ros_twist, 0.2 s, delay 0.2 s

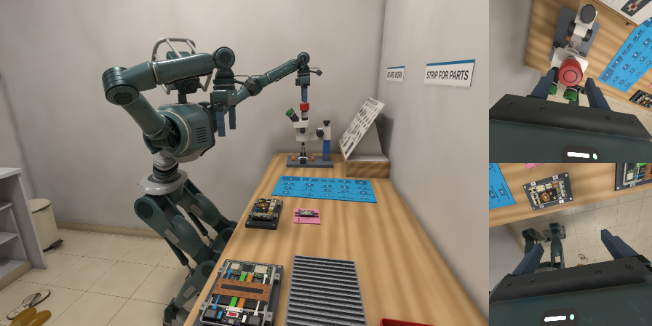R 336 -343 332, 0 0 -100, 0 -100 0, 110. L 549 395 356, 3 1 -100, 16 -99 -1, 59. Base. Camera 600 -1190 484, -23 93 -29, 97 23 -5

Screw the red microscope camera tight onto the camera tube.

right_twist: {linear: {x: 0.000, y: 0.000, z: 0.000}, angular: {x: 0.00, y: 0.00, z: 0.00}}
right_gripper: {position: 0.110}
left_twist: {linear: {x: 0.000, y: -0.001, z: 0.003}, angular: {x: 0.00, y: 0.00, z: 0.00}}
left_gripper: {position: 0.059}
cmd_vel: {linear: {x: 0.000, y: 0.000}, angular: {z: 0.00}}
